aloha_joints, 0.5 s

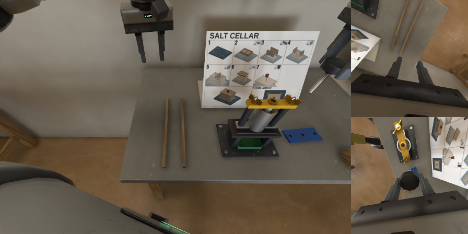R joints 119 35 -110 81 -67 91 -68, 503 -203 318, 0 0 -100, 94 34 0, 46. L joints 101 47 -87 96 -81 100 -97, 458 221 281, -1 0 -100, -53 85 1, 40. Torso joints 442. Base. Head 20 52. Camera 111 26 508, 58 21 -79, 34 -94 0
[1.759, 0.819, -1.520, 1.683, -1.417, 1.748, -1.701, 0.36, 2.076, 0.619, -1.924, 1.411, -1.167, 1.594, -1.194, 0.42, 0.442, 0.000, 0.000, 0.000, 0.349, 0.907]

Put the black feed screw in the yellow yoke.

[1.760, 0.818, -1.520, 1.682, -1.417, 1.749, -1.700, 0.36, 2.067, 0.507, -1.897, 1.534, -1.138, 1.523, -0.973, 0.33, 0.442, 0.000, 0.000, 0.000, 0.348, 0.906]
